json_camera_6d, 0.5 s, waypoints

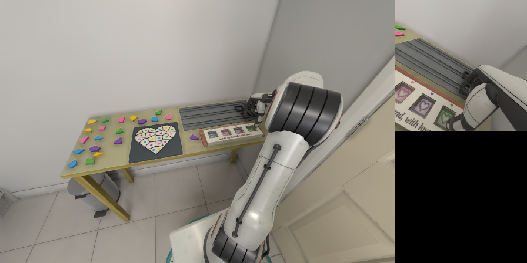R 309 -83 856, -15 74 66, -24 -68 70, 71, tips 22 2 177, 21 127 178, 9 61 105, -14 57 94, -31 56 85. Base. Camera 603, 0 -72 -69
{"arm": {"position": [0.309, -0.083, 0.856], "rotation": [-0.959, 0.054, -0.277, -0.240, -0.676, 0.697], "gripper": 0.071, "thumb": [0.022, 0.002, 0.177], "index": [0.021, 0.127, 0.178], "middle": [0.009, 0.061, 0.105], "ring": [-0.014, 0.057, 0.094], "little": [-0.031, 0.056, 0.085]}, "base": [0.000, 0.000, 0.000]}

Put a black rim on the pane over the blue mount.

{"arm": {"position": [0.314, -0.132, 0.920], "rotation": [-0.948, 0.146, -0.283, -0.306, -0.662, 0.684], "gripper": 0.040, "thumb": [0.021, 0.026, 0.177], "index": [0.021, 0.110, 0.178], "middle": [0.009, 0.062, 0.105], "ring": [-0.014, 0.057, 0.093], "little": [-0.030, 0.056, 0.085]}, "base": [0.000, 0.000, 0.000]}
